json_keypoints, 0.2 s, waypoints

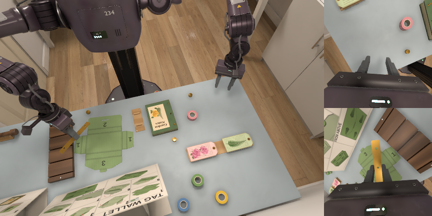R 508 -175 134, 26 19 -95, -59 -74 -31, 21. L 354 471 96, 18 -12 -98, -39 -92 4, 46. Base. Camera 827 153 849, -47 3 -88, 14 99 -4
{"right": {"points": [476.9, -197.7, 247.9, 520.0, -159.5, 140.6, 495.7, -190.1, 127.9]}, "left": {"points": [331.5, 485.4, 213.5, 340.7, 441.1, 97.5, 366.5, 501.9, 95.1]}, "base": [0.0, 0.0, 0.000]}

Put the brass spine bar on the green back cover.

{"right": {"points": [476.7, -197.7, 248.1, 513.6, -167.3, 137.6, 501.8, -182.1, 131.3]}, "left": {"points": [331.4, 486.1, 213.5, 340.6, 441.8, 97.6, 366.5, 502.6, 95.3]}, "base": [-14.3, 49.5, 0.090]}
